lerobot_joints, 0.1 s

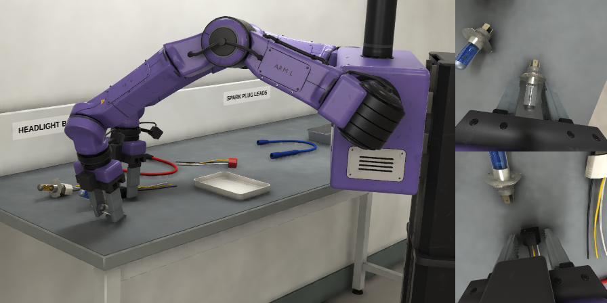R joints 104 11 51 65 101 74 142, 607 -81 16, 2 4 -100, 86 -51 0, 48. L joints 119 -12 -2 66 48 -71 76, 588 108 25, -13 -27 -96, -89 45 0, 39. Torso joints 730. Base. Camera 155 1593 557, 12 -96 -25, -99 -13 4
{"right_j1.pos": 104.5, "right_j2.pos": 10.7, "right_j3.pos": 50.8, "right_j4.pos": 64.7, "right_j5.pos": 101.1, "right_j6.pos": 74.4, "right_j7.pos": 141.6, "right_grip.pos": 51, "left_j1.pos": 118.7, "left_j2.pos": -12.2, "left_j3.pos": -2.3, "left_j4.pos": 66.3, "left_j5.pos": 47.9, "left_j6.pos": -71.2, "left_j7.pos": 76.0, "left_grip.pos": 41, "t1.pos": 730.0, "forward.pos": 0.0, "left.pos": 0.0, "turn_left.pos": 0.0}

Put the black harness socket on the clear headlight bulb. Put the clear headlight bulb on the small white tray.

{"right_j1.pos": 104.7, "right_j2.pos": 11.1, "right_j3.pos": 50.8, "right_j4.pos": 65.4, "right_j5.pos": 100.9, "right_j6.pos": 73.6, "right_j7.pos": 142.3, "right_grip.pos": 9, "left_j1.pos": 118.7, "left_j2.pos": -12.2, "left_j3.pos": -2.3, "left_j4.pos": 66.2, "left_j5.pos": 47.9, "left_j6.pos": -71.2, "left_j7.pos": 76.0, "left_grip.pos": 0, "t1.pos": 730.0, "forward.pos": 0.2, "left.pos": 0.0, "turn_left.pos": 0.0}
